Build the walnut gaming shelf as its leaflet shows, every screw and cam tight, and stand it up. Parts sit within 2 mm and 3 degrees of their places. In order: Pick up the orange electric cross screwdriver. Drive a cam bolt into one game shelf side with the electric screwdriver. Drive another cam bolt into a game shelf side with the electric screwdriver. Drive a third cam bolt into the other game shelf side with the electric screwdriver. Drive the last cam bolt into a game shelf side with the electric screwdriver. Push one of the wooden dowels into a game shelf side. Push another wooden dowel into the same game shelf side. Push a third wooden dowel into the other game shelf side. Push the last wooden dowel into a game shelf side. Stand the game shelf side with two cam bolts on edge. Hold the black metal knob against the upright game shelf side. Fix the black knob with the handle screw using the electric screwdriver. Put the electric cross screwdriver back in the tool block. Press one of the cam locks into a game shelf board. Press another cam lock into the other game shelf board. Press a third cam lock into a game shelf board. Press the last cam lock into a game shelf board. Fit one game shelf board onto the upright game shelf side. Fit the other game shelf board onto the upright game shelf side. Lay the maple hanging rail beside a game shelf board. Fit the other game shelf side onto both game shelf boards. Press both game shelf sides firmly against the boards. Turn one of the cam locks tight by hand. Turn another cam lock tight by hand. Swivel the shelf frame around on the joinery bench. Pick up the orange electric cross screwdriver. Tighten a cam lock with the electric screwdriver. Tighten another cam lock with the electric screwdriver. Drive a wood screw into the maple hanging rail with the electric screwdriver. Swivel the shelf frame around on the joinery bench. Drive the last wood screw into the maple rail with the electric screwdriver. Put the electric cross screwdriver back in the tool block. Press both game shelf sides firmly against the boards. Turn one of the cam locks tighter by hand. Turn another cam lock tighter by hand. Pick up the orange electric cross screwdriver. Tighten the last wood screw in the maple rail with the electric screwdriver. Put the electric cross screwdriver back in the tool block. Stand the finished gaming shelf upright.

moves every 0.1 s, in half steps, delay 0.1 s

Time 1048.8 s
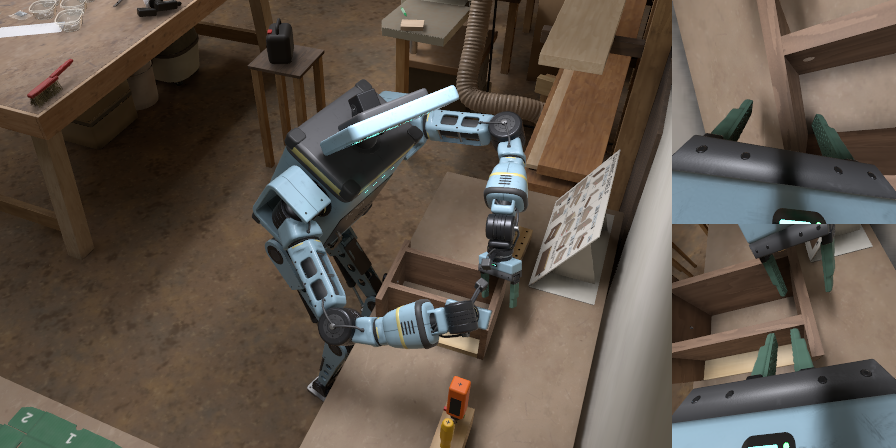C542 R575841538529571565592500460020e488827518 L595853556500592461435530570084e610776650

R505542503 L473496458482504508500
R507552504 L469496449480504507500
R505554505 L475498452486504505500
R505546505 L482500465
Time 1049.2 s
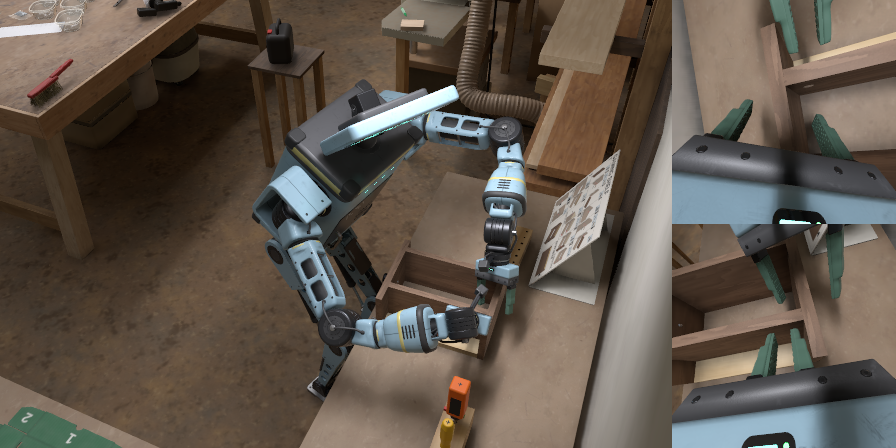C542 R576849539528570565592500460020e488830520 L590853548495587450436535568084e610781647

R504536507 L487498476
R503524505 L493498486e491496485
R501516504 L498500493e495494495
R501510502 L500500498
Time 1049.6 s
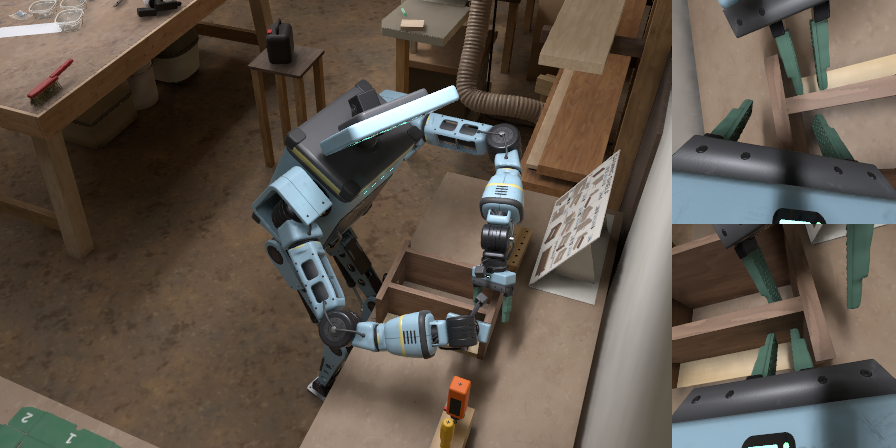C542 R577857540528571565592500460020e488833522 L587852542493586449436536568084e607782643

R502504500
hold
R500500500
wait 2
R501500504 L499500498
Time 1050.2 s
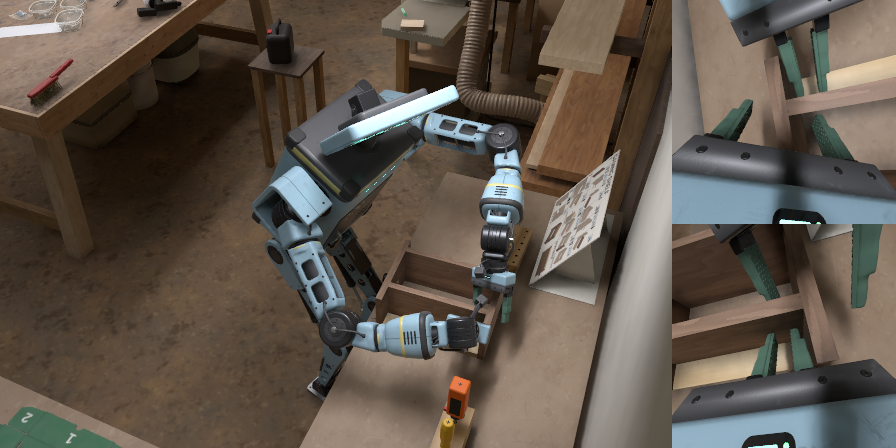C542 R577858540528571565592500460020e488834522 L587852542493585449436536568084e607782642

R502500507 L498498493
R504500509 L495498488
R505500514 L493498486
R507500520 L490496483498500501500
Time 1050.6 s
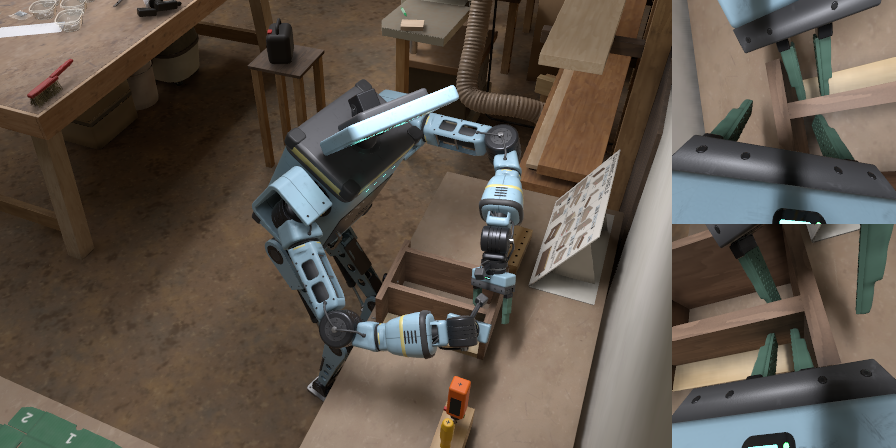C542 R577859541528571564592500460020e488834523 L587852541494586450436535569084e606782641

R512500528502498500500 L487494476
R515500532 L484492471
R516500537 L483492469
R515500541 L482492467
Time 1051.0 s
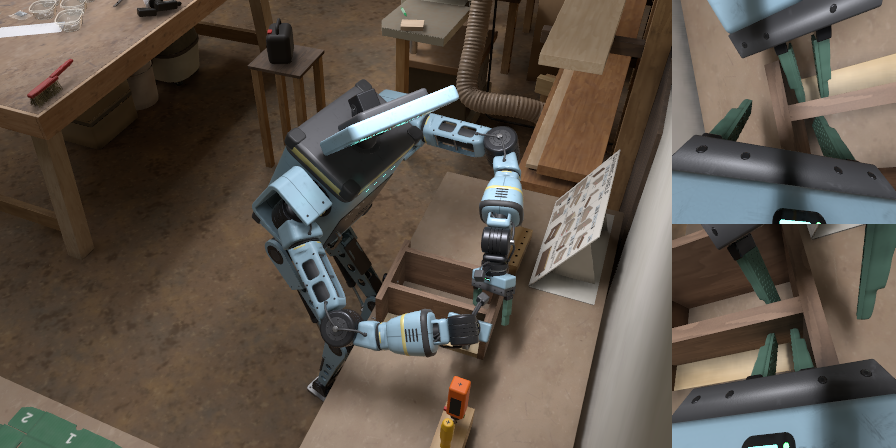C542 R577858541527573563591501460020e489833523 L587852540494588453438534571086e605782639

R516500543 L482490467
R516502543 L482490467
hold
hold
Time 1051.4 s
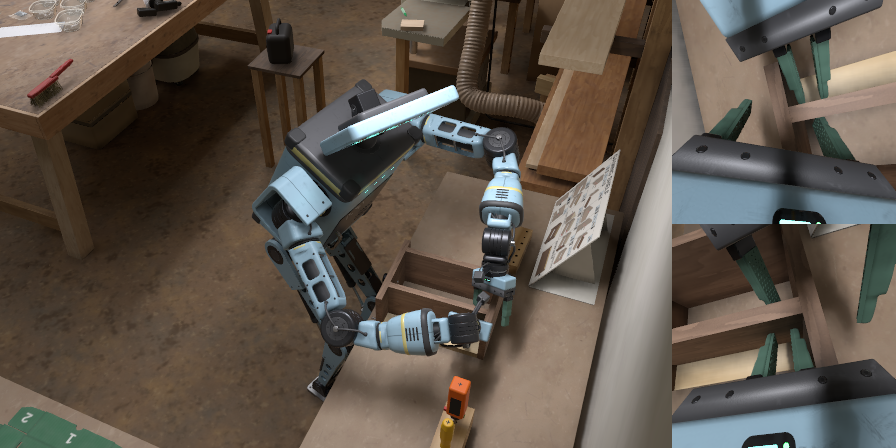C542 R578858541527573562591500460020e489833522 L587852540494589454440533573086e605782639

R516502545 L482494465
L480496464
R517500548 L480500464
L482504465
L482508465
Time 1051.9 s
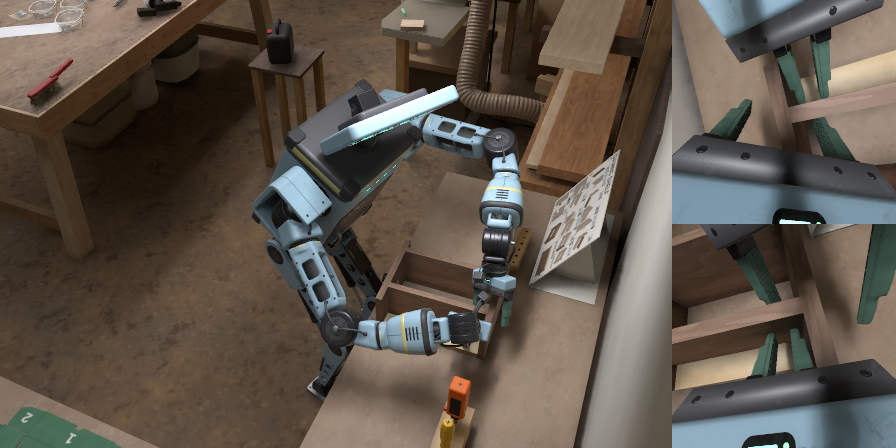C542 R577858541527574562591500460020e489833522 L587853540493589454440533573086e605783638

L482512465484488506500
L482514465
L480514464
L480514464
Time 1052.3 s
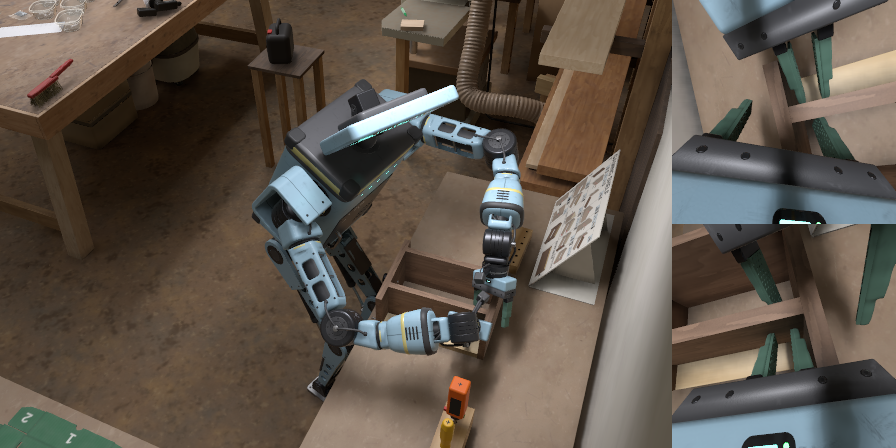C542 R577858541527574562591501460020e489833522 L587854540493589454439532573085e605784638

R518502546
hold
hold
hold
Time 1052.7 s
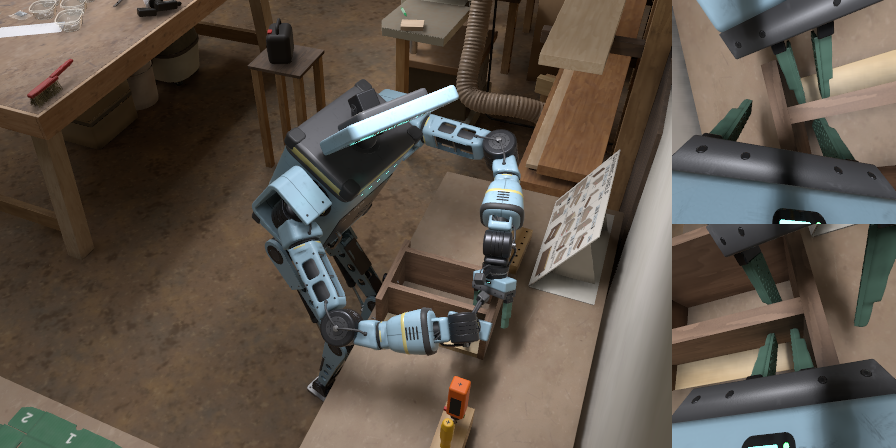C542 R577858541527574562591500460020e489833522 L587854540492589454440532573085e605784638

R517502541 L483508469
R514502536 L484508471
R510502527 L487506478
R505502520 L491504487e500492500
R503502511 L495502495e504492507
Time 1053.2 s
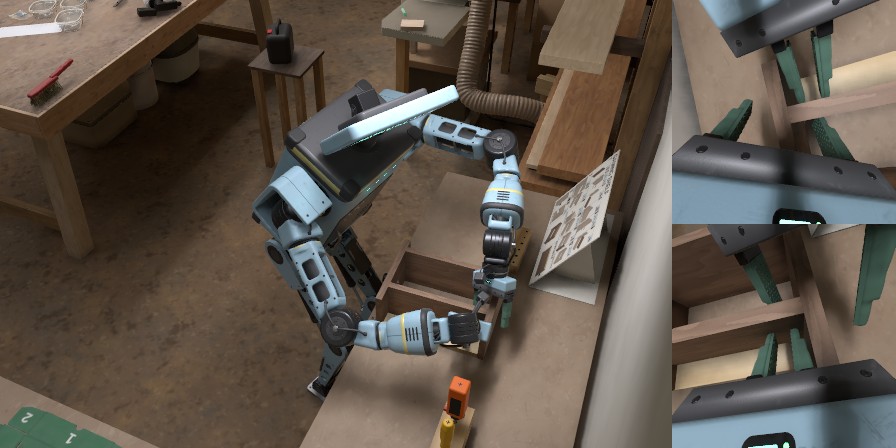C542 R577858541527573563592500460020e489833522 L587854540492588452439533571084e606783640

R501502502 L498500501
R499502498 L500498506
R497500495 L502496509
L503492505
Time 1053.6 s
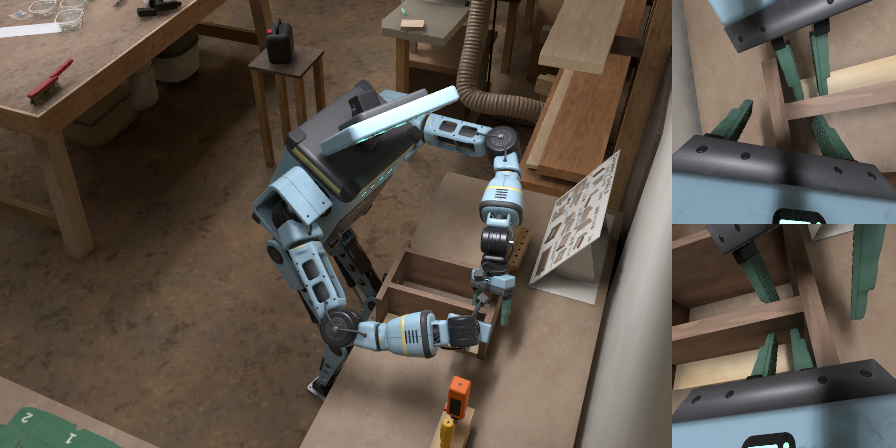C542 R577859541528571565592500461020e488834523 L587854541493586449436536568084e607782642

L500490502
hold
hold
hold
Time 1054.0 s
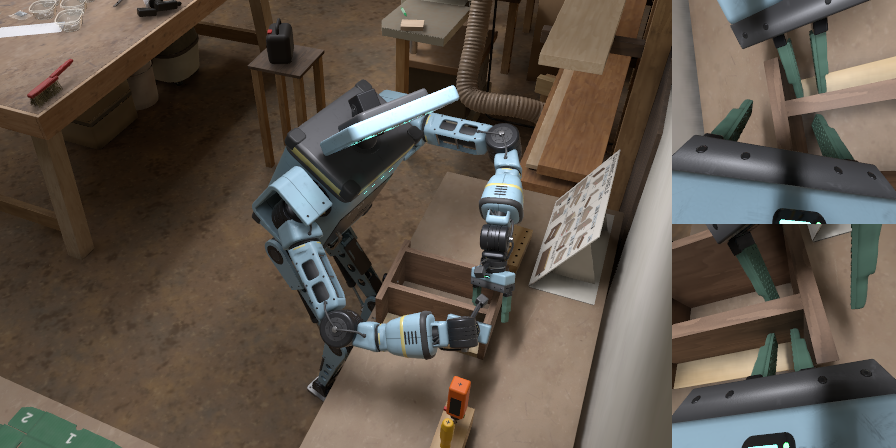C542 R577858540528571565592500461020e488834523 L587852542493585448435536567084e607782643

R501500502 L499500496
R502500507 L496498491
R503502511 L493498486
R505502514 L492496484
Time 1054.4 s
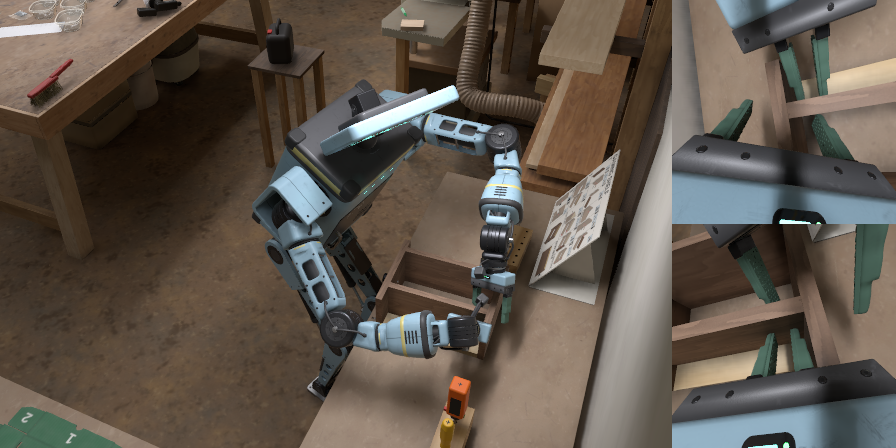C542 R577858541528571565592500460020e488834523 L587852541494585449435536568084e607782642

R509500521 L489496479
R512500528 L486494474
R514500534 L483494469
R515500541 L482492465
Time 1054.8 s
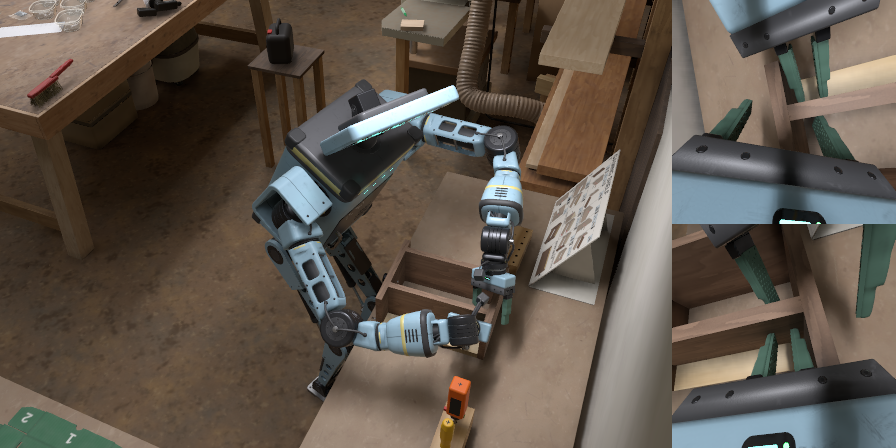C542 R577858541527572563591501460020e489834523 L587852540494588452438534571085e606782640

R516500543 L481492462
R518502546
L481490462
R518502546507498496500
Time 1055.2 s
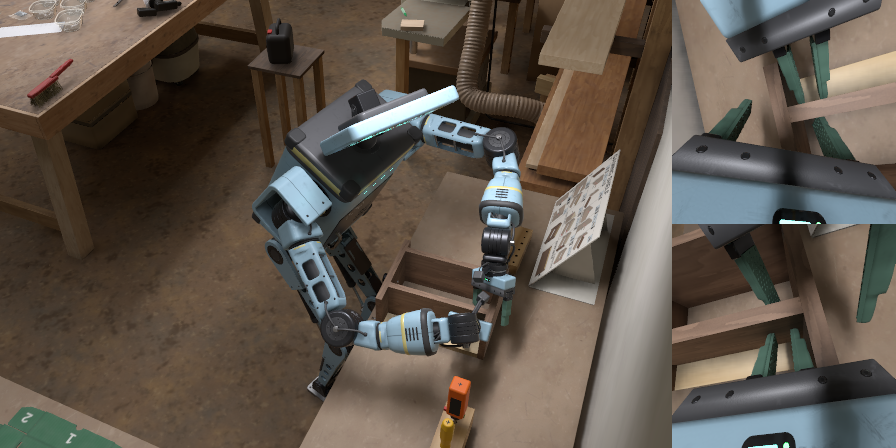C542 R577858541527573562591501460020e489833523 L587852540494589455439533573086e605782639

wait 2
L480494464
L480496464
L480500464
L480504464
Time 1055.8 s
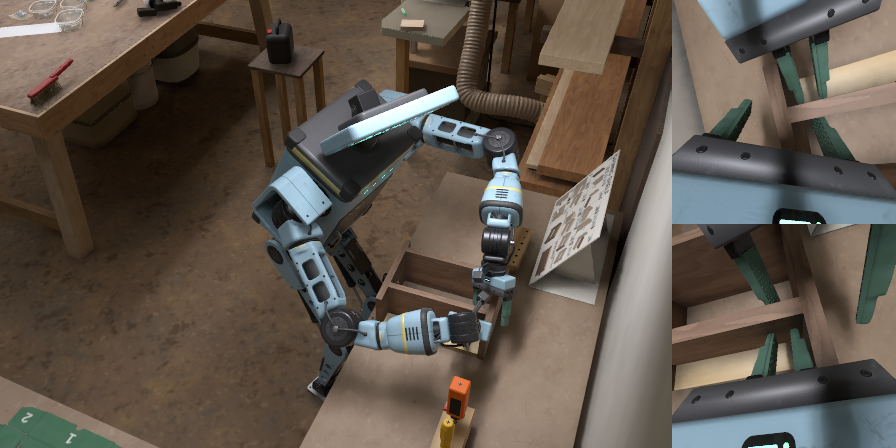C542 R577858541527574562591500459020e489833523 L587852540494589455440533573086e605782638

L481508462
L481512462
L481514462e489508485
L480514464
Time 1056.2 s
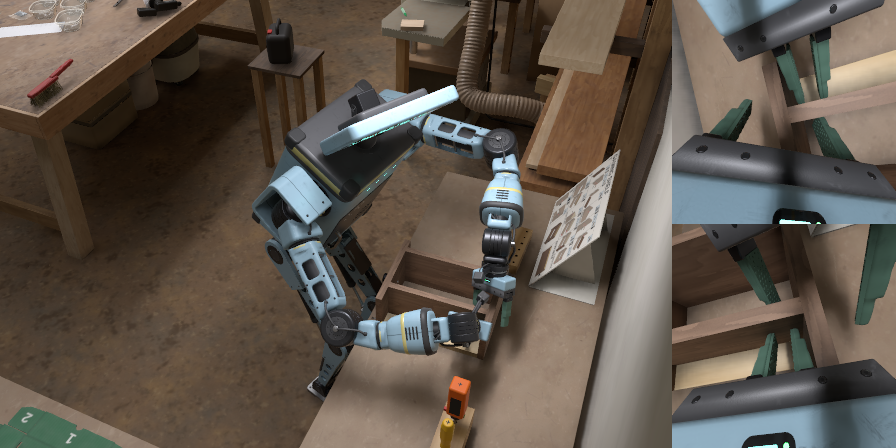C542 R577858541527574562591500459020e489833523 L587853540493589454440532573085e605783639

L481514462
hold
L480510464
hold
hold
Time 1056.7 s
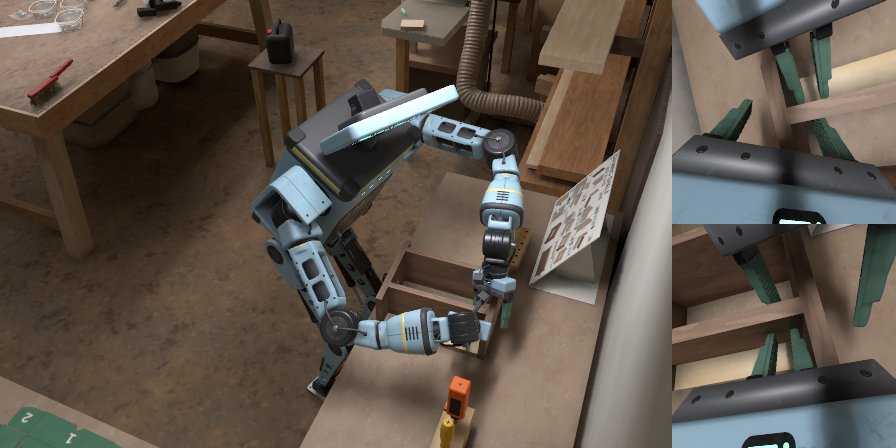C542 R577858541527574562591500459020e489833523 L587854540492589454440532573085e605784638

R516500543 L482508467
R515500539 L483508471
R513502532 L485506478
R510502525 L489504485
R506502518 L492504490
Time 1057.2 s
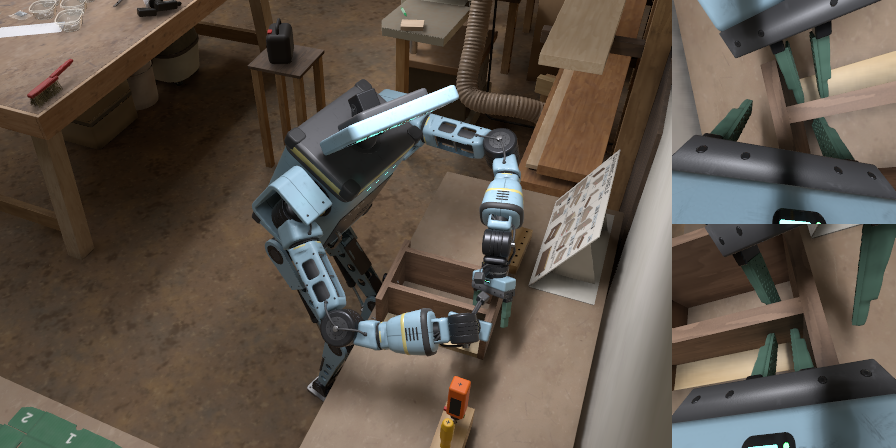C542 R577858541527573563592500460020e489833523 L587854540492587452438534571084e606783640

R501502511 L495502497
R501502504 L498502501
R498500500 L499502506
R497500495 L500500508
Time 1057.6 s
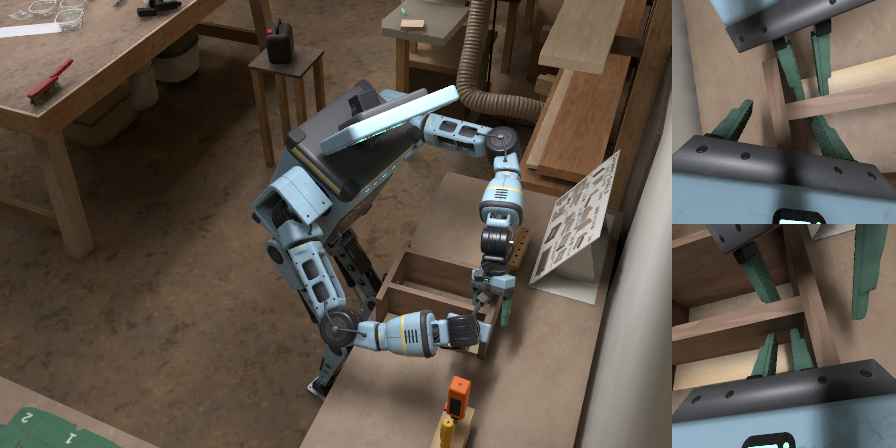C542 R577858541528571565592500460020e488834523 L586854541493586449436535568084e607783642

L503498505
R499500496
hold
hold
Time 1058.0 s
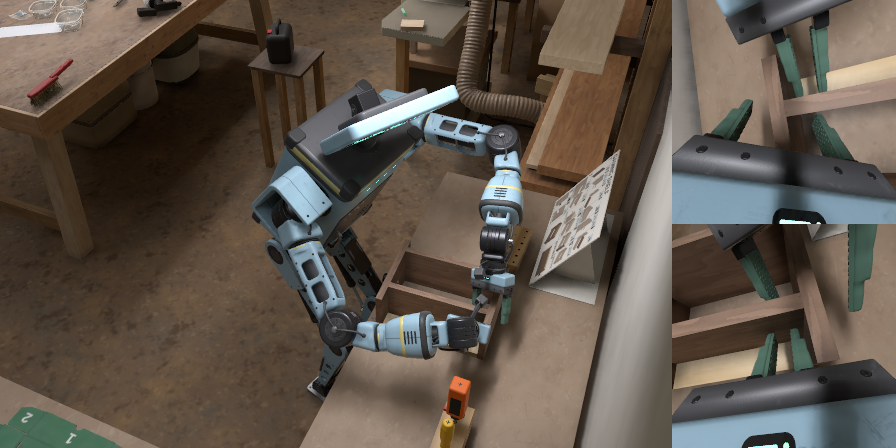C542 R577859540528571565592500460020e488834523 L587854542493585448435536567084e607783642

hold
L505500512502500499500
L513500522507498498500
L520498534509498496500e507482514
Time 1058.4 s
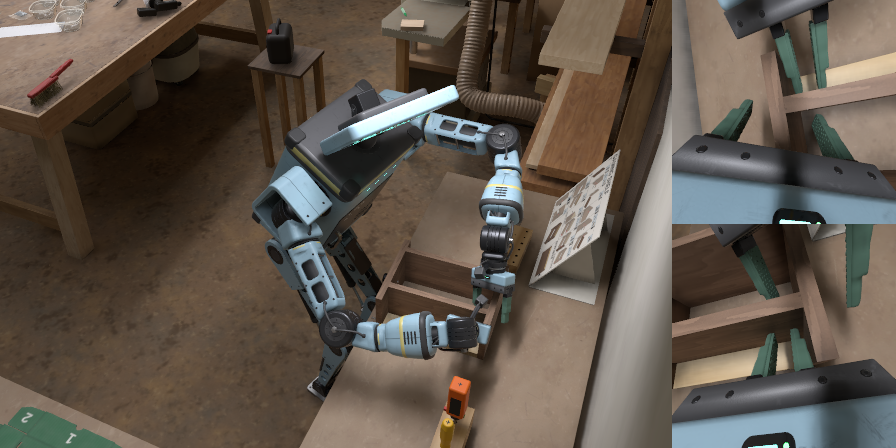C542 R577858540528571565592500460020e488834523 L588854543494586449435536568084e608782643

L524500545514498495500e508478518
L527498548514498493500e509476523
Re499496496 L524498543512498495500
L517500531509498496500
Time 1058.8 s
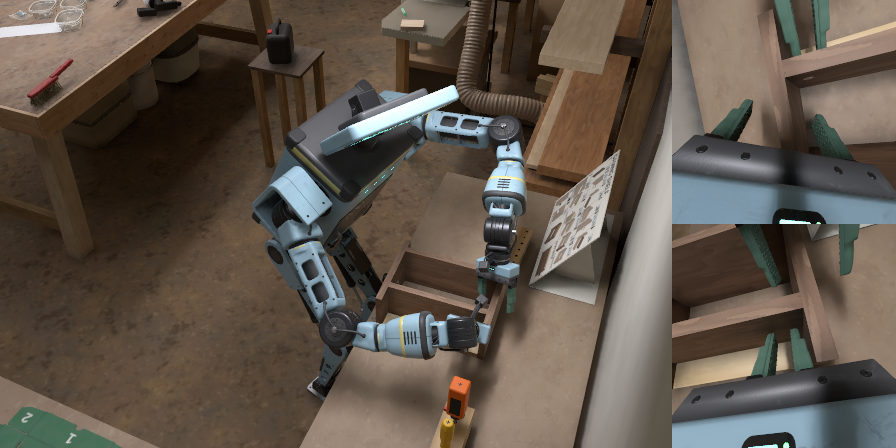C542 R577859540528571565592500460020e488834523 L593854553499590457436532570084e610778647

L512498517507498498500
L504500509
hold
L500500500
